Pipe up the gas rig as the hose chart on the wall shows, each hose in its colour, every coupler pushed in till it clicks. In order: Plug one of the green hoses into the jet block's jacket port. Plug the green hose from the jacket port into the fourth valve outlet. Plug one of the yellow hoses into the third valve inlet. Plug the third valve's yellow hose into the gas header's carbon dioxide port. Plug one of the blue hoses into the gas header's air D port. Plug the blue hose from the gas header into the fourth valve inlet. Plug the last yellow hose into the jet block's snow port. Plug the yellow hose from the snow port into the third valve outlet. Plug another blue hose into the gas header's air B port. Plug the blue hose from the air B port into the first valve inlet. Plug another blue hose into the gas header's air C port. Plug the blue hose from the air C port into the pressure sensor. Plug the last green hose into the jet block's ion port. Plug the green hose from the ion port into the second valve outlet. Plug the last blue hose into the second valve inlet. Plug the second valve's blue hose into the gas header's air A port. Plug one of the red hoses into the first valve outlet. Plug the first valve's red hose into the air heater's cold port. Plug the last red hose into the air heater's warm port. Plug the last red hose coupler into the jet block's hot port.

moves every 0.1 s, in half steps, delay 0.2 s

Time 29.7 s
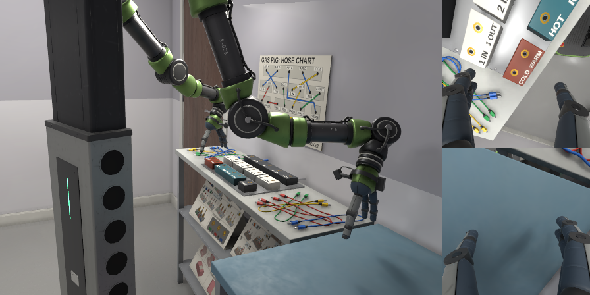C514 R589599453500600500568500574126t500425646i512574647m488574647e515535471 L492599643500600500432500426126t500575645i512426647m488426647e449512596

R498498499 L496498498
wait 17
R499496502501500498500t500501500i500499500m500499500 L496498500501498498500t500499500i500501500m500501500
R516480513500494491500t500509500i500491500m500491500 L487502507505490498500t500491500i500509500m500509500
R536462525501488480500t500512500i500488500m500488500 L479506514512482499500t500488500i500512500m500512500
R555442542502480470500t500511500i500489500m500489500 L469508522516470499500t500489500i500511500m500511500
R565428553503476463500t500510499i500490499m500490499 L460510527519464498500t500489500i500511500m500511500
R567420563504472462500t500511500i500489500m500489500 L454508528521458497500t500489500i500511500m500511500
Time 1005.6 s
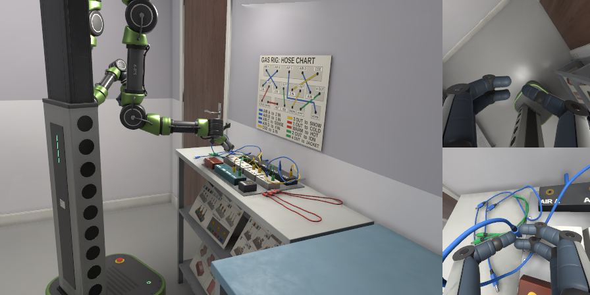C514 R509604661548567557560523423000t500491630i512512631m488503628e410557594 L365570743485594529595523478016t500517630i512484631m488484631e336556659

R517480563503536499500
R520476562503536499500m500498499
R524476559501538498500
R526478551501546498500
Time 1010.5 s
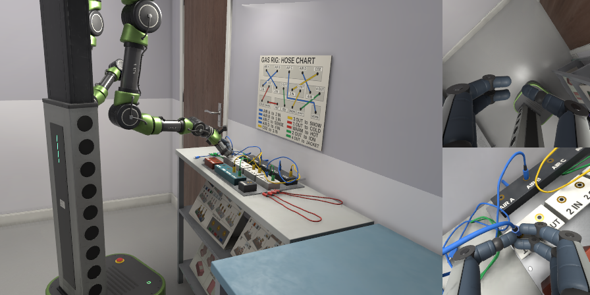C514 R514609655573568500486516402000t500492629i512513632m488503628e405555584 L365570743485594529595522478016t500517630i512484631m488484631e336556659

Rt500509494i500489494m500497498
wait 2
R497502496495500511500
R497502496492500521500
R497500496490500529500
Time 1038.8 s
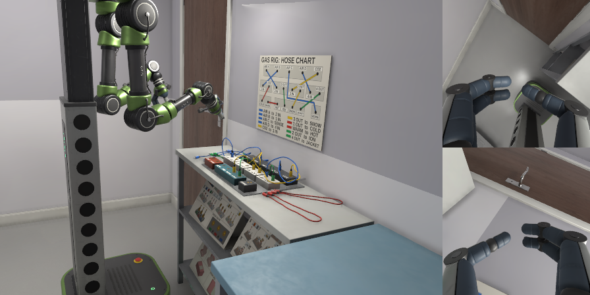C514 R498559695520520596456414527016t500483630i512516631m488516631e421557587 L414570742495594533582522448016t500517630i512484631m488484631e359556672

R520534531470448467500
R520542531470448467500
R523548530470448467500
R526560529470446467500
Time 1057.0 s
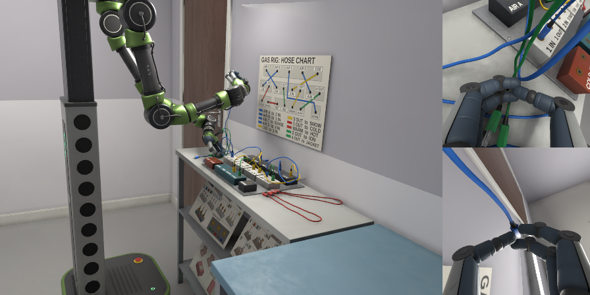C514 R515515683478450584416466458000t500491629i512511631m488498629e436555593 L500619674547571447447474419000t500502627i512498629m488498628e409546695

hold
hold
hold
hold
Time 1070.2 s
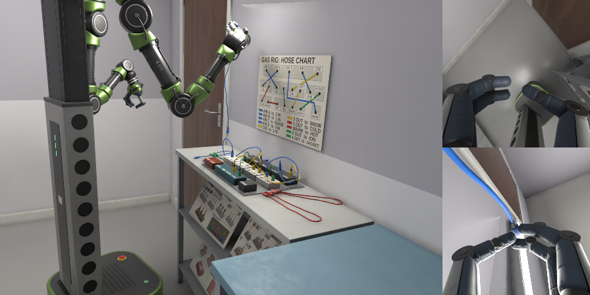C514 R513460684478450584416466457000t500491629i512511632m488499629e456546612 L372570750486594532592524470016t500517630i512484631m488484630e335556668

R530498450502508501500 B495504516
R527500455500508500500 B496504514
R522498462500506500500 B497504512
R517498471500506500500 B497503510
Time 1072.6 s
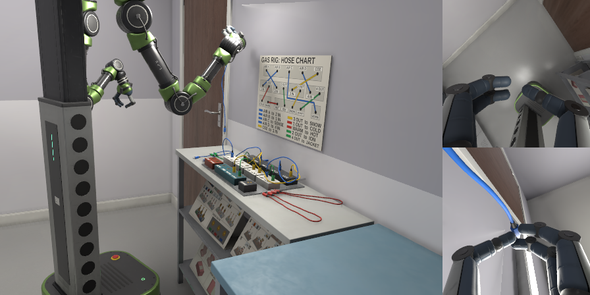C514 R509463708478450584416466458000t500491629i512511632m488499629e452545625 L358570750483594531594524477016t500517630i512484631m488484630e327556666

R482506565
R484510562
R486522545
R491540522
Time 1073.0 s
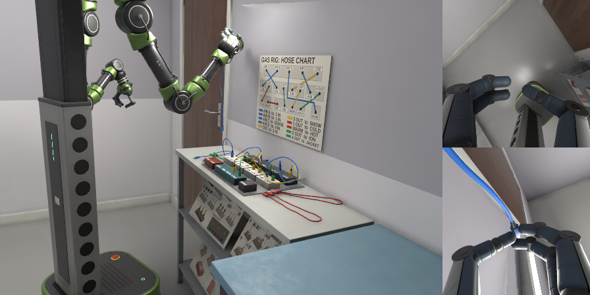C514 R507464718478450584416466458000t500491629i512511632m488499629e451545628 L358570750483594531594524477016t500517630i512484631m488484630e327556666

R493564505
R493582496
R490594493
R486596493
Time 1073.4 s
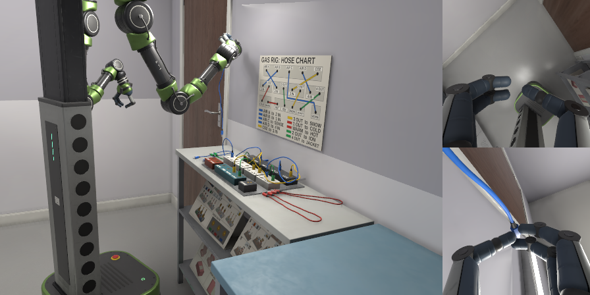C514 R505473722478450584416466458000t500491629i512511632m488499629e446547628 L358570750483594530594524477016t500517630i512484631m488484630e327556666

R480596490
R474594489
R469592486
R462590483
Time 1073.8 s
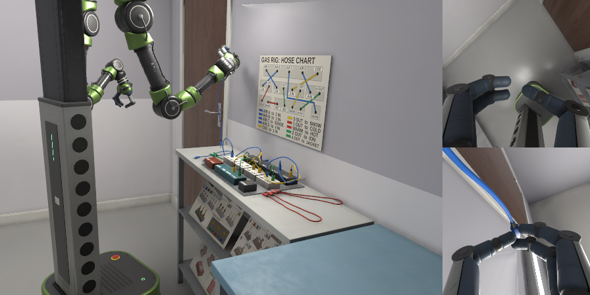C514 R503490721478450584416466458000t500491629i512511632m488499629e438551622 L358570750483594530594524477016t500517630i512484631m488484630e327556666

R455586479
R449582476
R441576474496502500500
R437572474493504501500
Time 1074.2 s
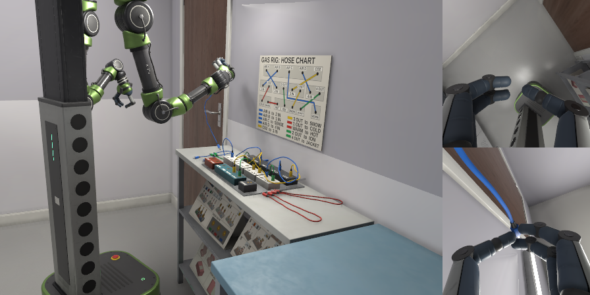C514 R497502718479450584416466458000t500491629i512511632m488499629e431554617 L358570750483594530594524477016t500517630i512484631m488484630e327556666

R437572474487506503500
R440574476482508504500
R446578479475512505500
R450582484470516507500
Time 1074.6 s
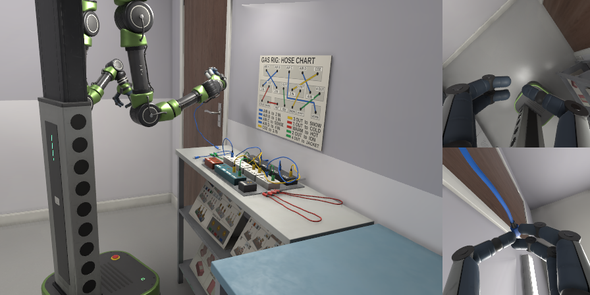C514 R488515715481454587415463462000t500491629i512511632m488499629e419557609 L358570750483594530594524477016t500517630i512484631m488484630e327556666

R454586490462520508500
R459586493458522508500
R462586494453524509500
R468588497448528509500
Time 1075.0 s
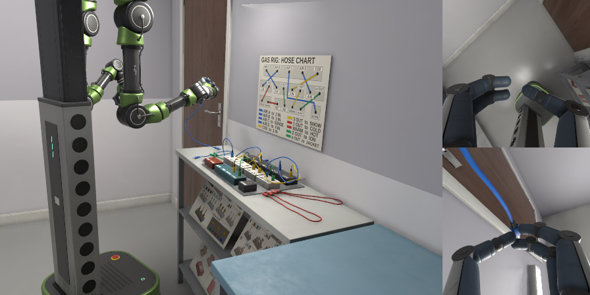C514 R480529713491470595414454477000t500491629i512511632m488499629e408557600 L358570750483594531594524477016t500517630i512484631m488484630e327556666

R472588497444530512500
R478588500443532511500t500506497i500493496
R483586503443532511500t500505497
R487586504443534511500t500506497m500498499
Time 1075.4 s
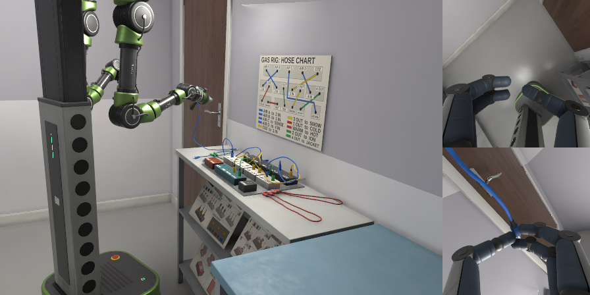C514 R474547713509503600417445509000t500491629i512511632m488499629e403556592 L358570750483594531594524477016t500517630i512484631m488484630e327556666

R489586508443534511500t500507495i500492495m500497498
R493588510440532512500t500508495i500491495
R497590514443530511500t500509494m500496497
R503590517444528512500t500510494i500489494m500495497
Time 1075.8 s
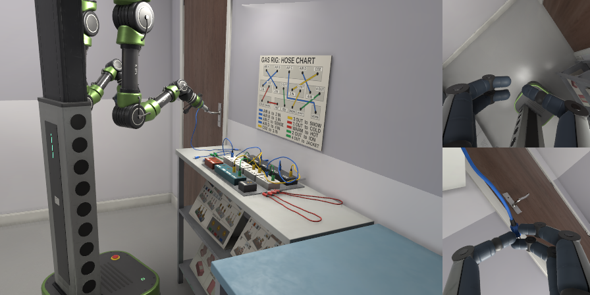C514 R473562714525535590425448541000t500491629i512511632m488498629e408557596 L358570750483594531594524477016t500517630i512484631m488484630e327556666

R508590520450526510500
R514588521454524510500
R524586523461520510500t500509494
R531584527467518508500
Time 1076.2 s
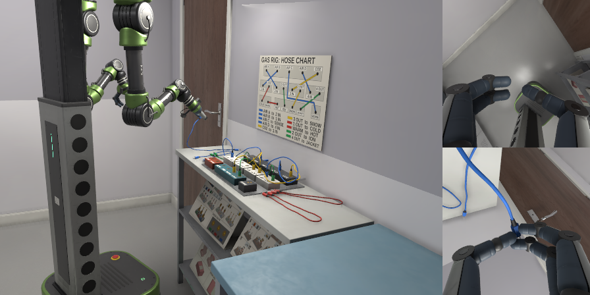C514 R474576716534558574435458563000t500492629i512512632m488498629e413557606 L358570750483594530594524477016t500517630i512484631m488484630e327556666

R541580530475514505500
R547576531482510504500
R553572532487506503500
R557570534
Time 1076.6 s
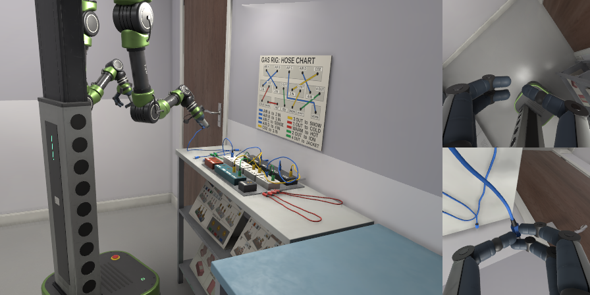C514 R480592721538572557443469577000t500492629i512512632m488497629e419555622 L358570750484594530594524477016t500517630i512484631m488484630e327556666

R558570532
R556572531
R552574526
R545578523
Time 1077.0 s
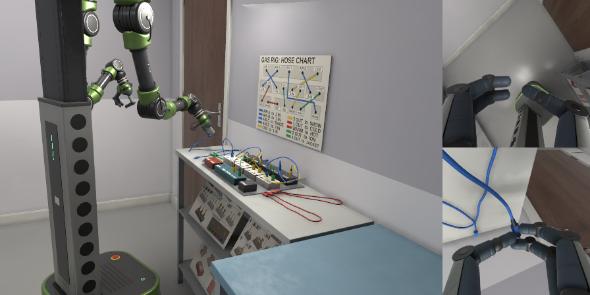C514 R489603726539574555445471578000t500492629i512512632m488497629e423553629 L358570750484594530594524477016t500517630i512484631m488484630e327556666

R534576517t500508495m500499498
R521568511t500507496i500497499
R511546505
hold
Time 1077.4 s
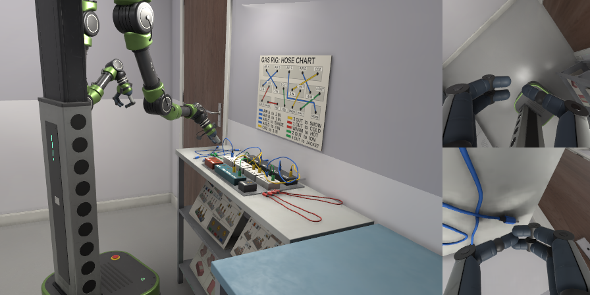C514 R496617731539574555445471578000t500495627i512503627m488500628e429549639 L358570750484594530594524477016t500517630i512484631m488484630e327556666

Rm500494498
Rt500503499i500499500m500494499
Rt500500501i500501501m500496500
Rt500499501i500502501m500497500
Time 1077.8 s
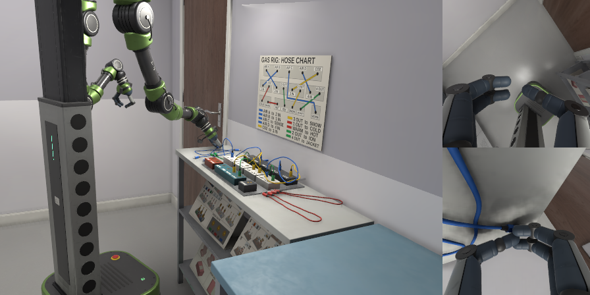C514 R497619731539574555445471578000t500496626i512504628m488500629e429548640 L358570750484594531594524477016t500517630i512484631m488484630e327556666

R498502495t500498501i500502501m500499500
R498496495t500494502i500505502m500506501
R498484495t500489502i500509502m500513501
R500472496t500488502i500510501m500515501
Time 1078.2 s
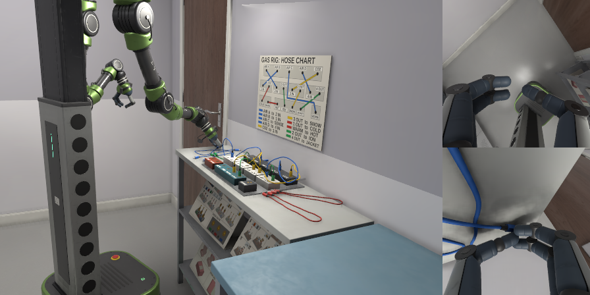C514 R497619731539574555445471578000t500495627i512506629m488500630e430548640 L358570750484594530594524477016t500517630i512484631m488484630e327556666

R499468497t500490502i500507501
Rt500496501
hold
hold
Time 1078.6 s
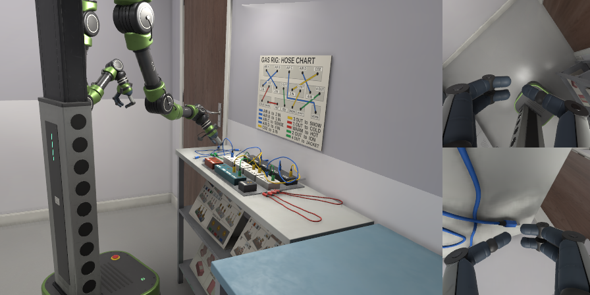C514 R497615731538574555445471578014t500483629i512515630m488514630e429548639 L358570750483594530594524477016t500517630i512484631m488484630e327556666

hold
hold
R503502499500486500500
R505508498501472498500
R508512497501460498500
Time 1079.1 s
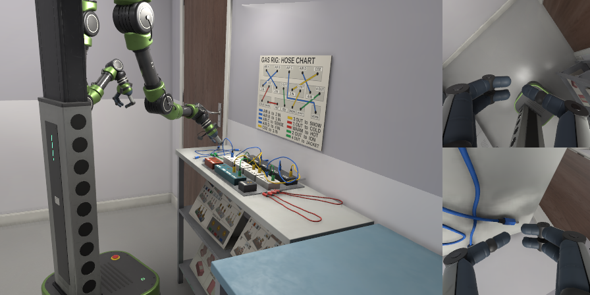C514 R497614731538574555444471578016t500483630i512515631m488516631e429549638 L358570750484594530594524477016t500517630i512484631m488484630e327556666

R508514497502456496500
R506514496502454496500
R506514496502454496500
R505512498501454498500
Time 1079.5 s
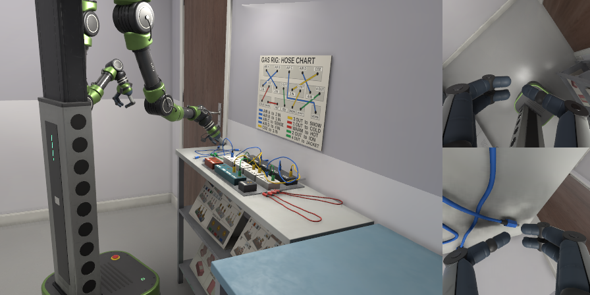C514 R498617731527574562429472564016t500483630i512515631m488516631e429550635 L358570750484594530594524477016t500517630i512484631m488484630e327556666

R504512497501456498500
R502512496501468498500
R501512498
R499508497
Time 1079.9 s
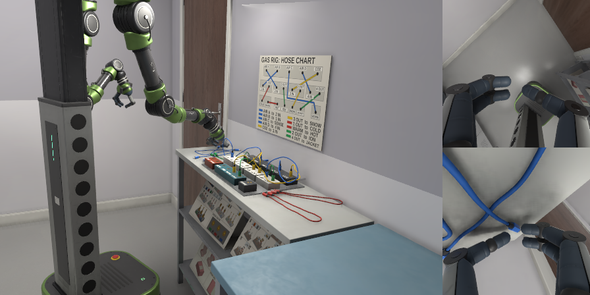C514 R499619732511573567415472544016t500483630i512515631m488516631e431550633 L358570750484594530594524477016t500517630i512484631m488484630e327556666

hold
hold
hold
Rt500505500i500495500m500495500
hold
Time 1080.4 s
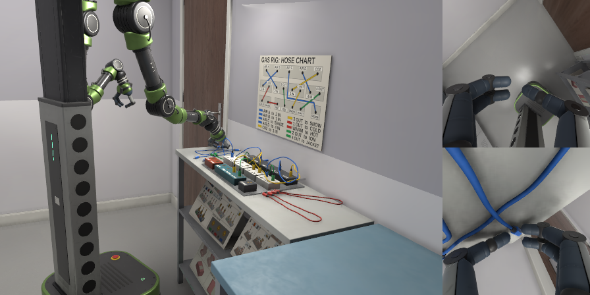C514 R499620731508573568412472540015t500483630i512515631m488516631e432550632 L358570750484594530594524477016t500517630i512484631m488484630e327556666

R501500498t500505500i500495500m500495500
R500500500t500505500i500495500m500495500
Rt500501500i500499500m500495500
Rt500499500m500495500
Rt500501499i500499499m500498500
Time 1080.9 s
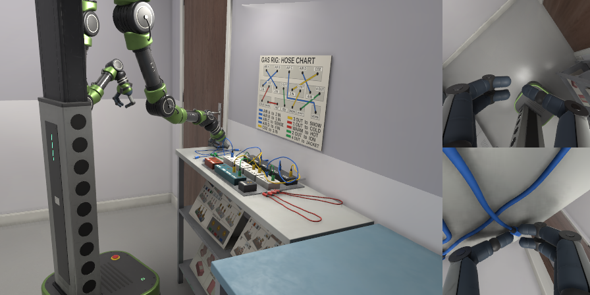C514 R499620731508573568413472540006t500488630i512512631m488510631e432550632 L358570750484594530594524477016t500517630i512484631m488484630e327556666

Rt500504498i500497499m500500499
R499500497t500507497i500496498m500499498
Rt500506497i500495498
hold
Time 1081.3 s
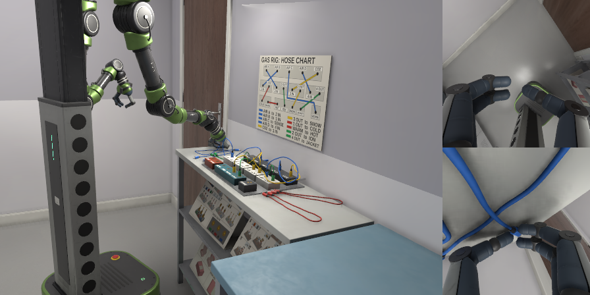C514 R499620732508573568413472540004t500488630i512512631m488507630e432550633 L358570750484594530594524477016t500517630i512484631m488484630e327556666

R498502499
hold
hold
hold
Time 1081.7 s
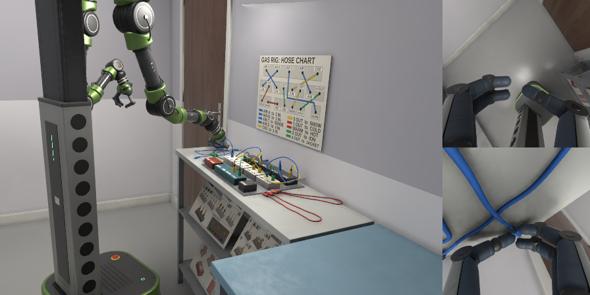C514 R499620731508573568413472540002t500490629i512512631m488506629e432550632 L358570750484594530594524477016t500517630i512484631m488484630e327556666

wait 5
R499498497
R499490497
R498478499
R498468499t500502499
R498468499t500501500m500501501
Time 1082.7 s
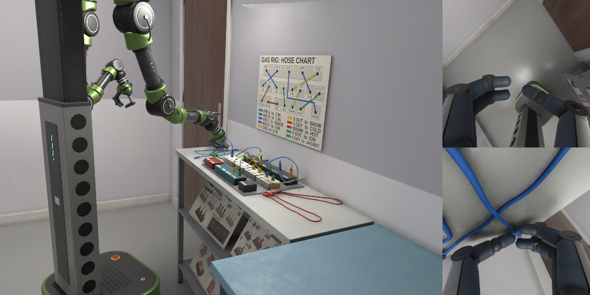C514 R499620731508573568413472540001t500490629i512512631m488506629e432550632 L358570750483594530594524477016t500517630i512484631m488484630e327556666

Rt500500501i500495497
hold
hold
Rt500502499m500501500
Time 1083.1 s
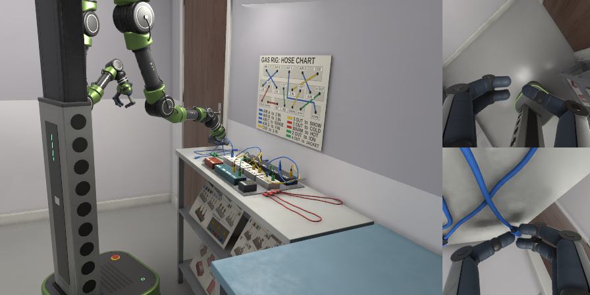C514 R499616731508573568413472540003t500489630i512512631m488506629e431551631 L358570750484594531594524477016t500517630i512484631m488484630e327556666

hold
hold
R496474495502504501500t500503498i500495497m500499500
R491448491504510505500t500504498i500494497
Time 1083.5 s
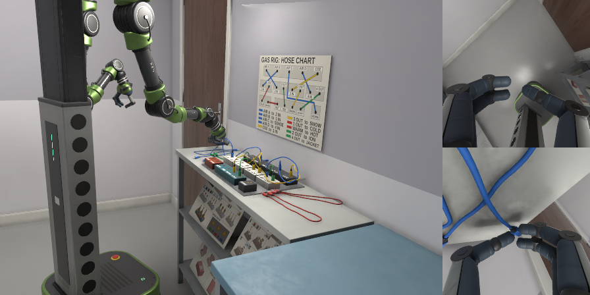C514 R499616731508573568413472540003t500489630i512512631m488507630e431551631 L358570750483594530594524477016t500517630i512484631m488484630e327556666

R483416485508518511500
R477396479511524517500t500504498m500499499
R468386475516530522500t500504497i500493496m500498499
R465382471519534525500t500505497i500492496
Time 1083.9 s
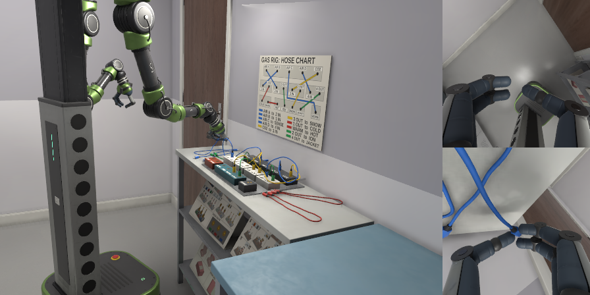C514 R497607730510572569416468545002t500490630i512512631m488506630e429552629 L358570750483594530594524477016t500517630i512484631m488484630e327556666

R462382469520538526500t500506497i500491495m500497499
R462382469520540526500t500506497m500497499
R460382468522540527500t500507496i500490494m500497498
R459382466521540529500i500489493
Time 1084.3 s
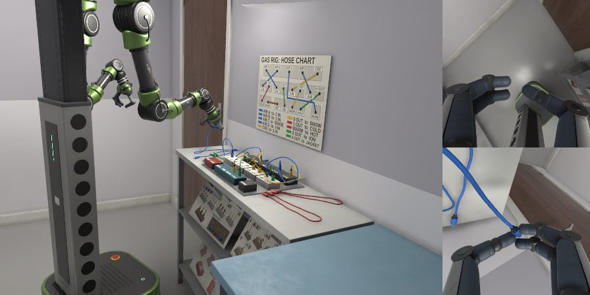C514 R492588726515566574431453556000t500491629i512512631m488504628e425554623 L358570750483594530594524477016t500517630i512484631m488484630e327556666

R460384464523542530500i500488493m500498499
R464386461523546530500t500506497
R468390457527550532500
R474396453528552532500
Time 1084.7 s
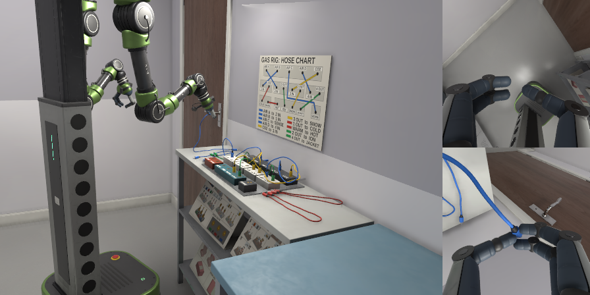C514 R486569721523559577454437562000t500492628i512512631m488502627e422555620 L358570750483594530594524477016t500517630i512484631m488484630e327556666

R483406449530552533500
R491418446533552532500
R501432445536552530500
R509442442538550531500
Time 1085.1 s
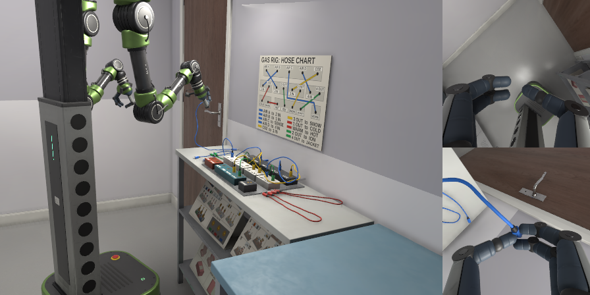C514 R482550712537551577489420558000t500492628i512512632m488502627e421555618 L358570750483594530594524477016t500517630i512484631m488484630e327556666

R517452441538550531500t500503500i500489494m500501501
R522462439538550531500t500500501i500491495m500503502
R529472439536550532500
R537478436535550533500t500502500
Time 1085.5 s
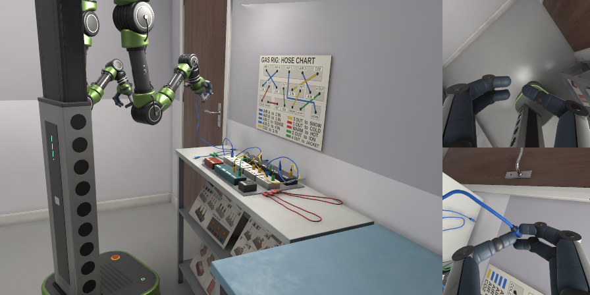C514 R485542703551542575518410539000t500491629i512512632m488503628e419556614 L358570750484594530594524477016t500517630i512484631m488484630e327556666

R543486434531550536500t500503499m500501500
R548494432530550538500t500505497i500496499
R553502431529548540500t500505497i500499501m500498499
R559508429528548541500t500505497i500499501m500497499
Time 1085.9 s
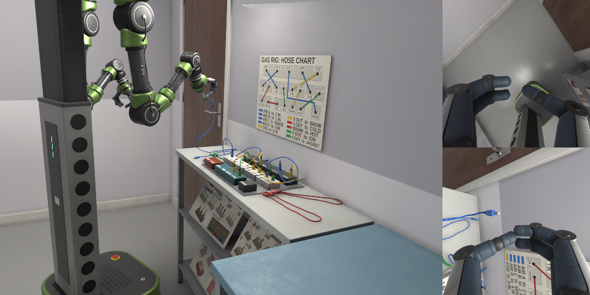C514 R490539694562541567541410516000t500492629i512504627m488505629e419557611 L358570750484594530594524477016t500517630i512484631m488484630e327556666

R551508439523540534500t500506496i500497499m500496498
R532506460t500506496i500496498m500495498
R512502481506512510500t500506496i500496498m500495498
R501500494t500505497
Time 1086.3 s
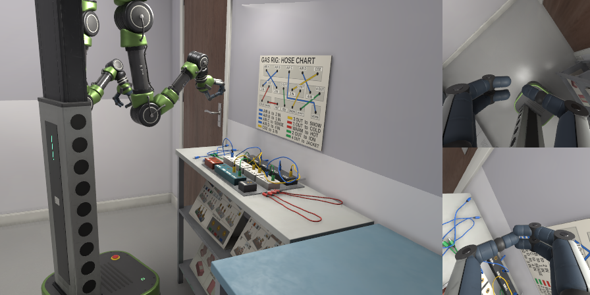C514 R500541682569546556561421489000t500496627i512504628m488503629e420557609 L358570750484594530594524477016t500517630i512484631m488484630e327556666

Rt500501500i500499501m500499500
Rt500499501i500501501m500501501
R498494504499500497500t500499501i500502501
R497482519496498491500t500495501i500505501m500505501
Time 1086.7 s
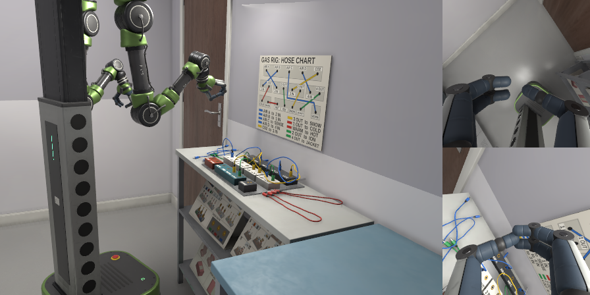C514 R501541681569547555562423488000t500496628i512504629m488503629e420557609 L358570750483594531594524477016t500517630i512484631m488484630e327556666

R497482541489494483500t500491501i500509501m500510501
R499500569474488476500t500489501i500510501m500511501
R498526589461480471500i500508501
R498544596453476469500m500505500
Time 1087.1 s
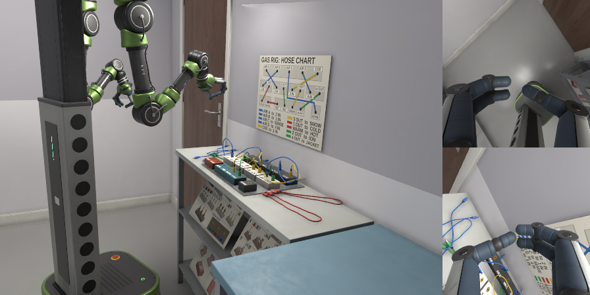C514 R501539685571545555558419492003t500489629i512510630m488509630e421556611 L358570750483594531594524477016t500517630i512484631m488484630e327556666

R497556593451472468500
R498562587453468469500
R499564580455466470500
R502566575455464473500
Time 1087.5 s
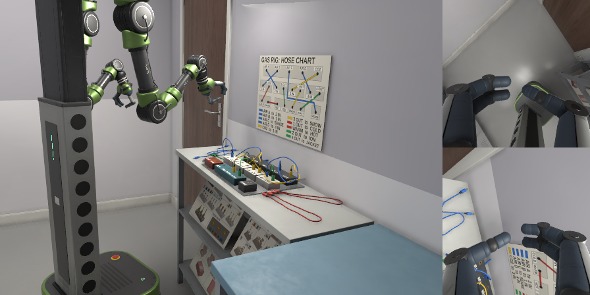C514 R501548703571546553540411524015t500483629i512516631m488516631e425555621 L358570750483594530594524477016t500517630i512484631m488484630e327556666

R505570570455462473500
R507574566457460474500
R509578565457460474500
R511582562458458476500
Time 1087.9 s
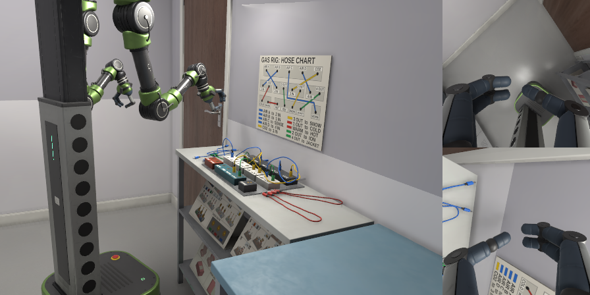C514 R502558714568549555521415549016t500483629i512516631m488516630e426553625 L358570750483594531594524477016t500517630i512484631m488484630e327556666

R515586559458456476500
R517592554459456479500
R520598553459456479500
R521604551461454480500
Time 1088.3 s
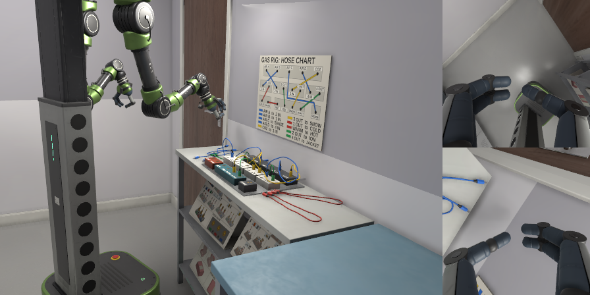C514 R504572724561553558495429570016t500483629i512516631m488516630e427552631 L358570750484594530594524477016t500517630i512484631m488484630e327556666

R522610549460454482500
R524612546462454483500
R521614542463456484500
R519616537467458485500
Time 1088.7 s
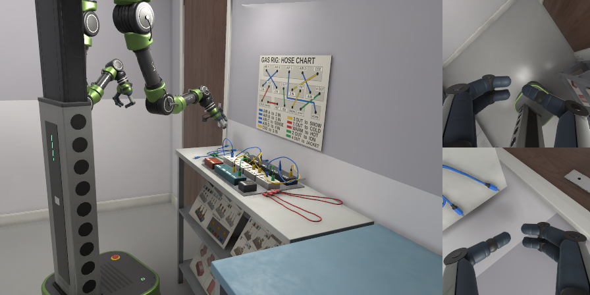C514 R508592734551562560465451580016t500483629i512516631m488516630e431548639 L358570750484594531594524477016t500517630i512484631m488484630e327556666

R515610528470462489500
R511594519477470493500
R505568507485480495500
R502540501
